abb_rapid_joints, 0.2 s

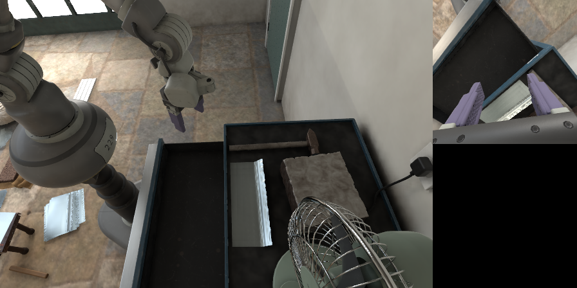R joints -3 25 -14 109 8 47 19, 480 -67 1171, -1 0 -100, 56 83 0, 70. Torso joints 297. Camera 594 -489 1647, -7 57 -82, 100 1 -8
MoveAbsJ [-2.5,25.2,-13.7,108.7,7.8,47.4,18.8], vmax, fine, tool0;
g_MoveTo 70.0;
Set_torso [297.3];

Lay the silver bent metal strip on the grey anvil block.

MoveAbsJ [-0.7,31.8,-15.8,101.2,11.2,48.3,25.4], vmax, fine, tool0;
g_MoveTo 66.0;
